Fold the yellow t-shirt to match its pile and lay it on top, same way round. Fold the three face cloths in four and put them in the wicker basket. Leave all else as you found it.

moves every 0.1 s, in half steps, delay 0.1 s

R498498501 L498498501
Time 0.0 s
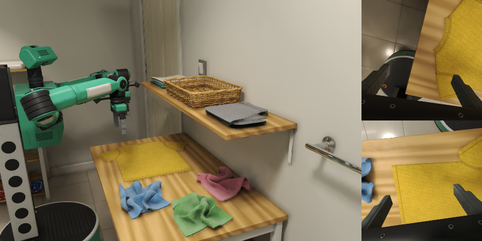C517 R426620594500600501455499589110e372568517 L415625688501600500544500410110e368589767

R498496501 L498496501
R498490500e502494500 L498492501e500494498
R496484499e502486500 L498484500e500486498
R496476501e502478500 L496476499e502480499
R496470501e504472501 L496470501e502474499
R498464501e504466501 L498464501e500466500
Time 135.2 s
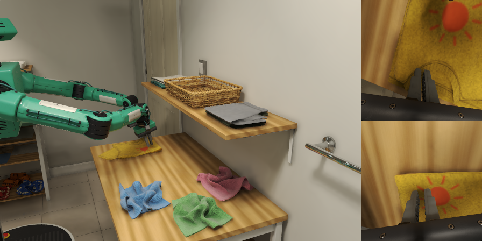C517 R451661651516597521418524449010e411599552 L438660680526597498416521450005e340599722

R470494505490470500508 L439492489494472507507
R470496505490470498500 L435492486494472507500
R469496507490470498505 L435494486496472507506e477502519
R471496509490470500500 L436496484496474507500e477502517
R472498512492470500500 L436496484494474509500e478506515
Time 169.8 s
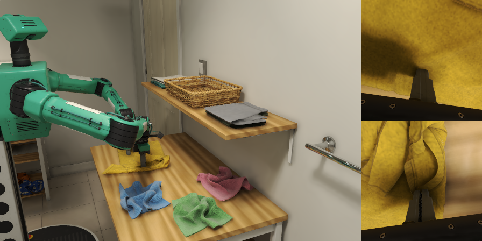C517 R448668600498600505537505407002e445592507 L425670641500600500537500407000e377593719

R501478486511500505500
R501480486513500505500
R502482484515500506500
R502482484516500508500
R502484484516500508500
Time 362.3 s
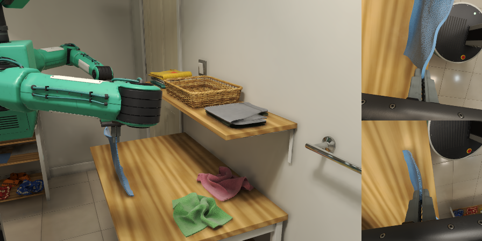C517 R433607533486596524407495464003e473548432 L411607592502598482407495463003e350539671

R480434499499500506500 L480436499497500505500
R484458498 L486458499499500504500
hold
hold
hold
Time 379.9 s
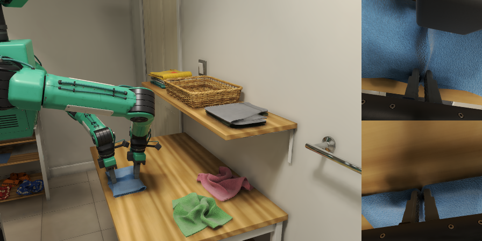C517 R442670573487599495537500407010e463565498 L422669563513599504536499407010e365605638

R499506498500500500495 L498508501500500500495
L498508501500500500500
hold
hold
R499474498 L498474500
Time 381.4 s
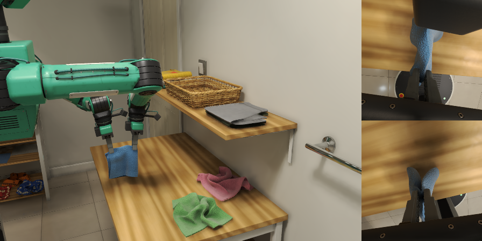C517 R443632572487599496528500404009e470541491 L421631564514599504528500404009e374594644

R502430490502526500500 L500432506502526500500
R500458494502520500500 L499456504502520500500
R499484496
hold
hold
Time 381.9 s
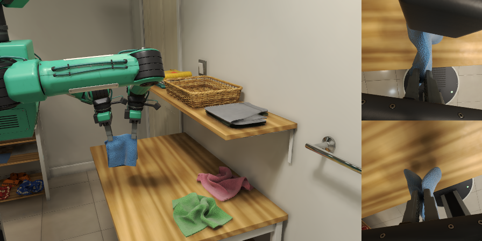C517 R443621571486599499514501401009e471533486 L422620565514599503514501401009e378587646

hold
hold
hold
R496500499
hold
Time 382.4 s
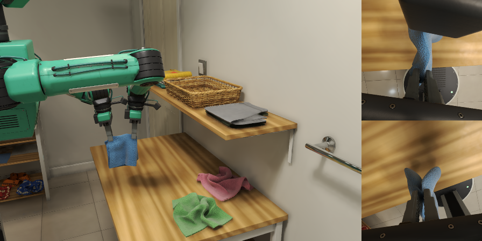C517 R443621571486599499514501401009e471533486 L422620565514599503515501401009e378587646

hold
hold
hold
R499494496500504500500 L498494500500504500500
R502470492502514500500 L499468504502514500500e514456518
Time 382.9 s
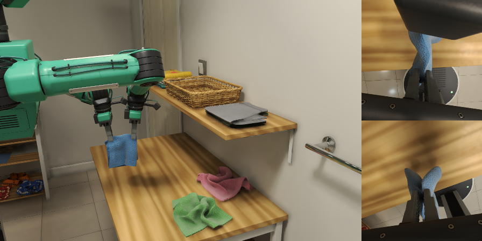C517 R443621571486599499514501401009e471533486 L422620565514599503514501401009e378587646

R503442488502526500500 L501442511502526499500e520428528
R504426484502532499500e504452468 L503428513502532499500e514432526
R503428480502532499500e502452466 L502428515502532500500e509442521
R504428483504532501500e500454465 L502428515504532501500e510424525
R506430483504532501500 L504430516504532501500e506424526
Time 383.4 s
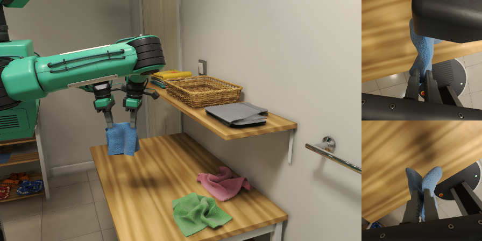C517 R444605568487599504490503401009e472523479 L422605569515599501490503401009e381573652

R506428485502534500500 L507428514502534500500e501436519
R503428486502532500500 L509430513502532500500
R505426489502532499500 L511428513504532499500
R505428489505530497500 L514428512505532497500e504440509
R506426491505530497500 L516426510505530495500e501424511
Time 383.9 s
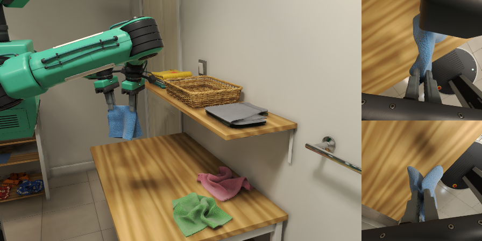C517 R446587565490599510462506408009e471511470 L425586573515599500461506408009e382556656

R508424494505530497500 L520424511505530495500e500436508
R510422494505532497500 L523422514505530497500e501452504
R512422495505532497500 L527424517505530497500e502456500
R513422497505530497500e490474489 L531424516505530495500e495442503
R513426497505530497500e481458485 L531426516503530495500e493440502
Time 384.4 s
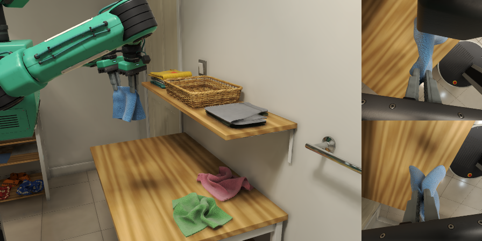C517 R449566563497599517438511422008e467499463 L431566577518598499438511422009e383540658

R514428495505530497500e475450485 L535426517503530495500e498456500
R513426497505530495500e476454488 L534428519505530495500e503466495
R515432498505530495500e482466491 L537434517505530495500e499454496
R518436500505530497500e481468495 L539436518505530495500e497452495
R520438501503524495500e482472498 L541438518505524495500e504464491
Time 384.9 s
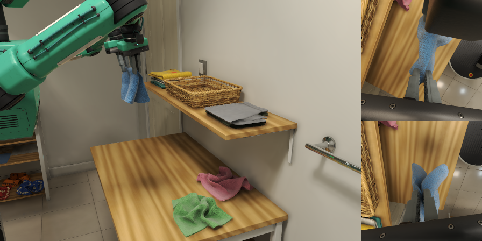C517 R453548563505598520420516443008e462488459 L441547582521598497420516443009e382526657

R526438504504516493500e484476500 L545440519504516493500
R533438508504512491500e486480505 L549440520504512491500
R542438513504512491500e487482509 L552438521506510491500
R549440516504512491500e490484516 L559438521506510491500
R555442518504510491500e491488520 L563444522504510491500
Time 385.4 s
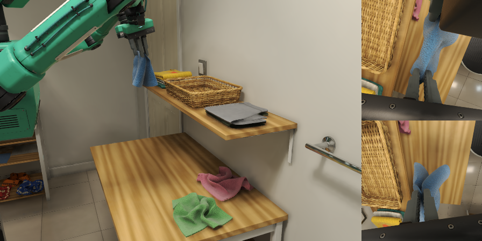C517 R463532566514596522414523455008e457481459 L454531588526596498414523455009e384518654

R561450521504510491500e492494525 L565450522505510489500
R563456522504510491500e495498528 L566458525505510489500
R563468522504510491500e499502531 L566468525504510491500
R563480522504510491500e501506531 L566480525504508491500
R565490522504506493500e504512532 L566490525504506491500
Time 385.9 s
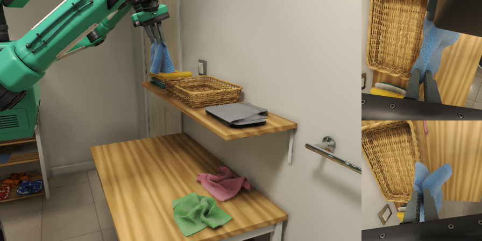C517 R479521573523594524412531464008e455478466 L472520595533594498412530464009e390513648

R564494524504502493500e508516535 L566496525504502493500
R568498523504502493500e509522537 L568500525504500493500
R570500524504502493500e508524543 L570502526504500493500
R572500526504500493500e507528547 L573502529504500493500
R574500527502500492500e505530555 L573502529504500493500
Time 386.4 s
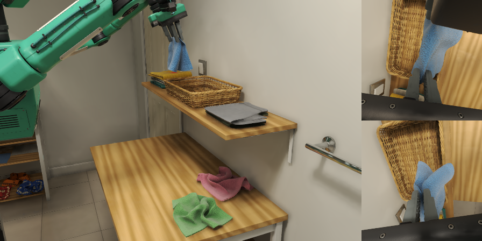C517 R498521580528592526413536466008e457482474 L491520602539592500413536466008e396512643

R578502528502500492500e505534563 L575502529504500493500
R574502527502500492500e502536565 L571504528504500493500
R546502515e500526543 L543504517
R514498503
R497494497
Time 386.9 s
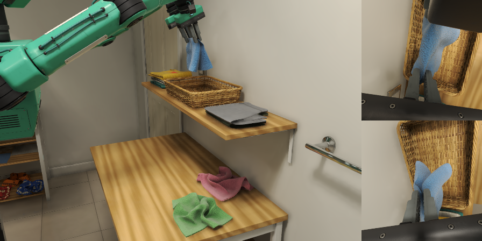C517 R515522587532591527415540466008e457489488 L508521609542591501415540467008e404512634

L493494496
hold
hold
hold
hold
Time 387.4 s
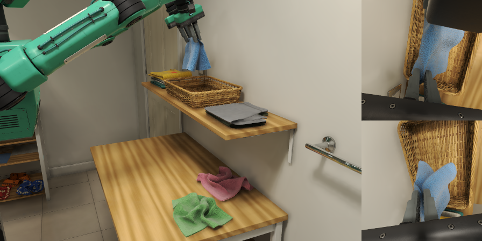C517 R515522587532591527415540466008e457489488 L508521608543590501415541467008e404512634

hold
hold
hold
hold
hold
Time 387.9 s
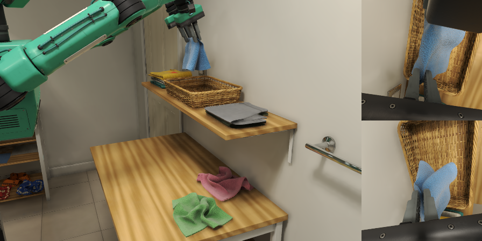C517 R515521586532591527415540466008e457489488 L508521608543590501415541467008e404512634

hold
hold
hold
hold
hold
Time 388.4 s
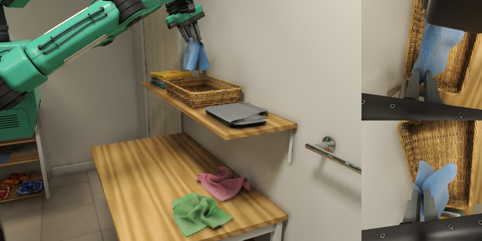C517 R515522587532591527415540466008e457489488 L508521608543590501415541467008e404512634

hold
hold
hold
hold
hold
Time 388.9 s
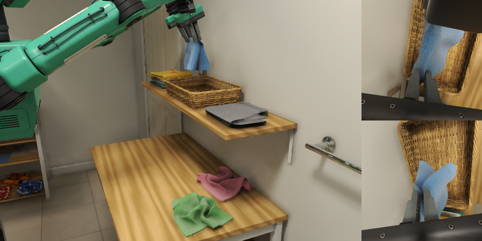C517 R515522587532591527415540466008e457489488 L508521608543590501415541467008e404512634

hold
hold
hold
hold
R516502502503502497500 L516502504503500497500
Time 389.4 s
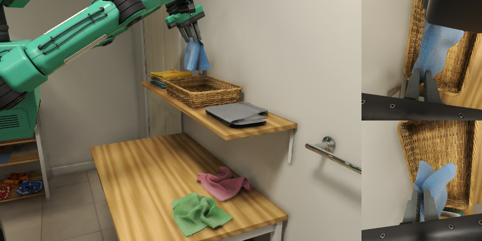C517 R515522587532591527415540466008e457489488 L508521608543590501415541467008e404512634

R533508506503502495500 L535508509503500495500
R541514508502500492500 L541514510504500493500
R540516506502500492500 L537518509504498493500
R532518504504500493500 L532520506502500492500
R525520500504500493500 L524520502504500493500
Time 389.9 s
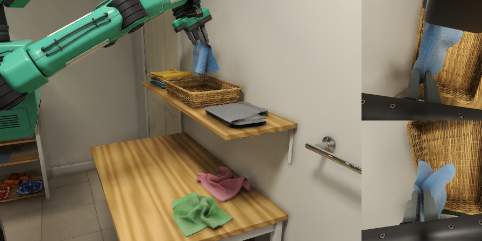C517 R524525589536589529417545467008e458494492 L517525611546588503417545467008e407513631

R519526497502500492500 L519524499504500493500
R518530494502500492500e508516502 L517530496503500495500
R516536496503500495500e511518499 L515536498501500494500
R515536498503500495500e512522501 L515538498501500494500
R516536500501500494500e510526509 L516536502503500495500
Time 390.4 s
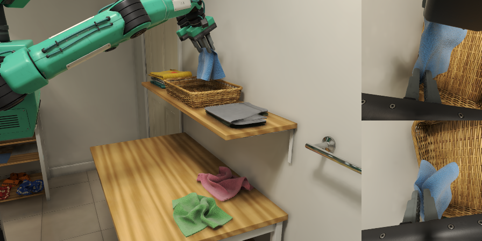C517 R530534589541586531419550468008e460497491 L523533611551586504419550468008e409518630

R520534503e506530518 L519534505503500497500
R523530506501500496500 L523530508
R525530506 L525532508500500498500
R521530505 L521532507
R514532503 L511530505
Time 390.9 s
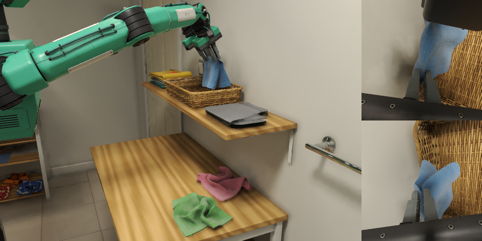C517 R536543591543585532421552468008e462503493 L529543613553585505420552469008e412523628

R497530497500502500500 L494532499500500500500
R480532491499502504500 L479532493499500504500
R470528486498500508500 L470528488498500508500e498510508
R467526484496500507500 L467524485498500510500e494506509
R463522483496500507500 L463520483498500508500
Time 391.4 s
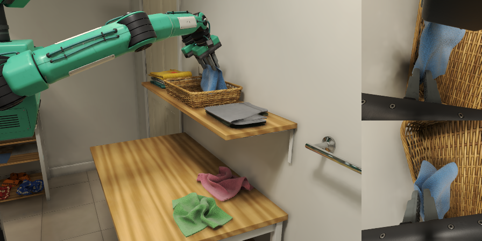C517 R533552590539587531419548468008e464507492 L526551612550587504418548468008e411527630

R461516482496500509500e501496486 L463516485496500507500
R472508487 L474508489497500505500
hold
L496498499
hold
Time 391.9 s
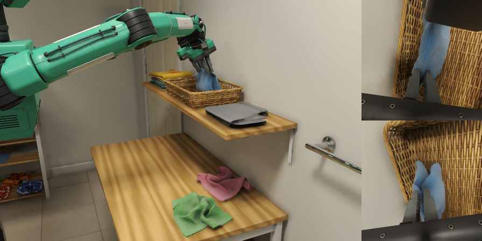C517 R527555588536589528417544467008e465505488 L520554610546589502416544467008e408529634

hold
hold
R485504492499500504500 L485504494499500504500
R474514487498500508500 L474514487498500508500
R468518486498500508500 L468518486498500510500
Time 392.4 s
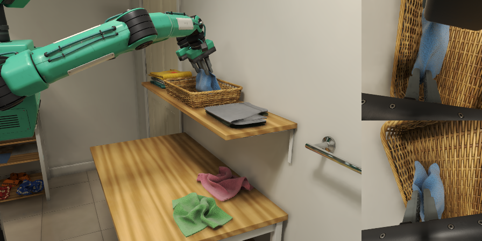C517 R526556587534590528416542467008e465505487 L519555609544590502416542467008e408529635

R468520486496500507500 L468518486498500510500
R470520486496500509500 L470520486496500507500
R470520486496502509500 L470522488496500509500
R472522489496500509500 L472520489498500510500
R472522487496500509500 L472520487498500510500
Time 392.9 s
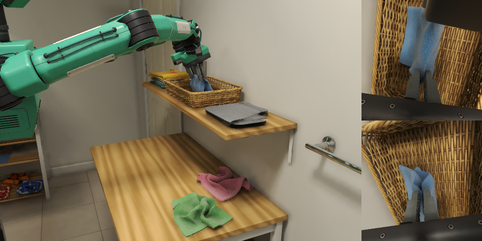C517 R519562584528593525413535466008e466506483 L512561606537593499413535466008e406532638

R472522487497500512500e504510501 L472522487496500509500
R472522487497500512500 L472522487495500511500
R474524487496500509500 L474522489498500510500
R474524487496500507500 L474524489498500508500
R476524490498500508500 L476524490496500507500
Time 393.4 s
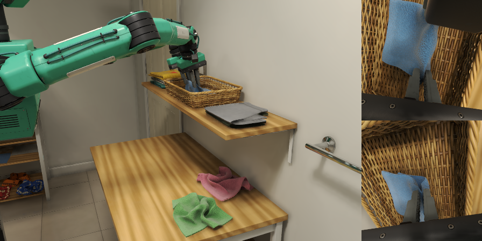C517 R512569581519596522410526465008e468507481 L505568603530595497410527465008e404535640

R478522490498500508500 L478522490496500507500e500510502
R485514492 L484514492e500504498
L493504496500500502500e503500497
hold
hold
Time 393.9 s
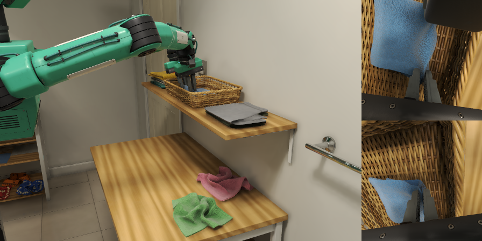C517 R509573580516596521409523464008e469510480 L502572602526596495409523465008e403538641

R497500497 L497498497500500502500
R493502496497500505500 L493502496499500506500
R487506493496500509500 L487504495498500510500
R485508492495500511500 L485508494495500511500
R487508493495500511500 L487508493495500511500
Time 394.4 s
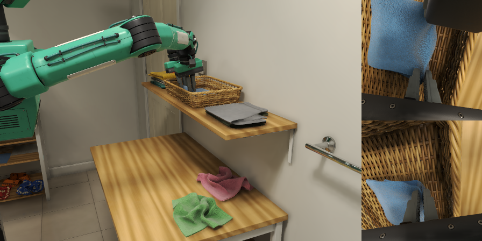C517 R507574580512597519409518464008e469510480 L500573602522597493408518464008e403537641

R487508495495500511500 L487508493496500509500
R489506495498500508510e500510515 L489506495498500508510
R493502496499500506507e497502512 L495502497499500506507
R500496498500500502504e499504514 L500496498499500504514
R504492501 L502492500
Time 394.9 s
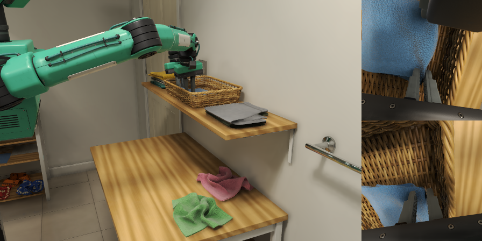C517 R505575579504598517407510464018e469511482 L498575601515598491407511464008e404538640

R504488501500500500506 L504488501500500500509
R500478498 L502476500
R499464498500500498500 L499464498
R500446498501500496500 L500448498501500496500
R502438499502500492500 L502440500504500493500
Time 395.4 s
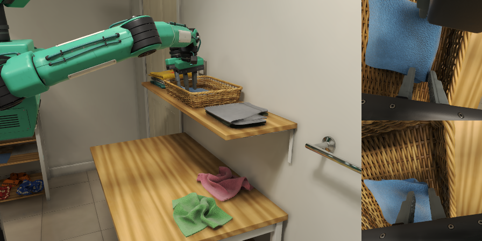C517 R506570579505598517408511464024e468510483 L499569601515598490407510464023e405536638

R502458500 L502456500
R499484498
L500498498
hold
R499490498502500500507 L497490497500500498507
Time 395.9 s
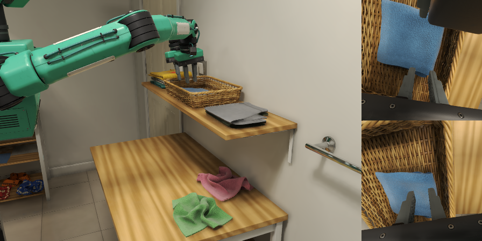C517 R507563580508598517408514464024e467507482 L500562602517598492408514464023e406532638

R495450497503500497500e491478504 L495450497501500494500
R491412496504500491503e484456500 L493412496502500492503
R483416494502500490500 L485416494504500491500
R481446487502500492500 L480444489504500493500
R479478476503500495500 L476476482501500494500e492488508
